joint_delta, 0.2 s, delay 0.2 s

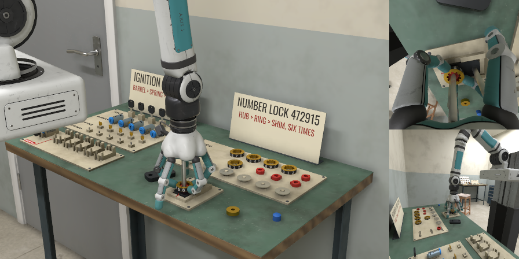R joints -2 51 121 0 8 59, 456 17 16, 0 0 -100, 55 -83 0, 34, tips 0 -25 132, 89 -29 145, 15 20 132, -15 20 132, -90 -29 144. Torso joints 869. Base. Camera -225 -894 593, 58 74 -35, 78 -62 -1

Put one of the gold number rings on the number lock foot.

R500500500499501501499t500499500i500500500m501500500r500501500l500500499 B500500500
